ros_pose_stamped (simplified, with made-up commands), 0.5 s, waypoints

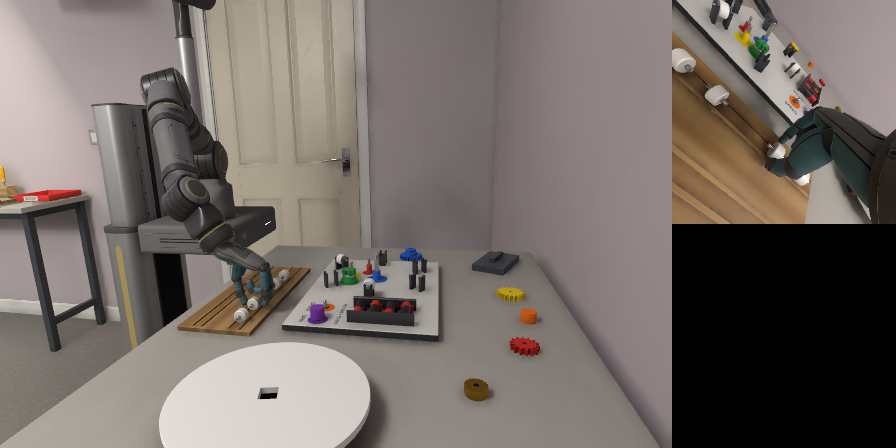R 360 -376 25, 0 1 -100, 100 0 0, 15, tips 13 21 104, 13 59 105, 5 37 62. Base. Camera 691 -1020 319, -25 94 -22, 97 25 -5
pose: {position: {x: 0.3602, y: -0.3763, z: 0.0253}, orientation: {x: -0.706, y: -0.708, z: -0.001, w: 0.003}}
gripper: {position: 0.0150}
thumb: {thumb_x: 0.0129, thumb_y: 0.0206, thumb_z: 0.1043}
index: {index_x: 0.0127, index_y: 0.0594, index_z: 0.1049}
middle: {middle_x: 0.0052, middle_y: 0.0370, middle_z: 0.0622}
base: {forward: 0.0000, left: 0.0000, turn_left: 0.000}

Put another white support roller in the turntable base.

pose: {position: {x: 0.3605, y: -0.3765, z: 0.0223}, orientation: {x: -0.706, y: -0.708, z: -0.001, w: 0.002}}
gripper: {position: 0.0091}
thumb: {thumb_x: 0.0125, thumb_y: 0.0222, thumb_z: 0.1046}
index: {index_x: 0.0128, index_y: 0.0521, index_z: 0.1055}
middle: {middle_x: 0.0051, middle_y: 0.0372, middle_z: 0.0626}
